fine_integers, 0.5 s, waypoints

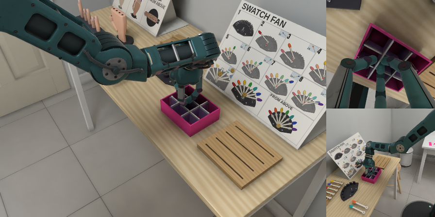R 544 -101 835, 3 2 -100, -26 -97 -3, 7, tips 0 -18 151, 8 4 153, -8 4 153. Base. Camera -47 -508 1474, 55 47 -69, 62 -78 -4
54421,-10124,83482,-30897,4066,-357,710,0,-1786,15123,768,443,15308,-764,441,15293,0,0,0

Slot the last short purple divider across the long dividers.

54415,-10111,83403,-30895,4066,-342,407,0,-1621,15216,662,340,15218,-739,427,15285,4,0,0
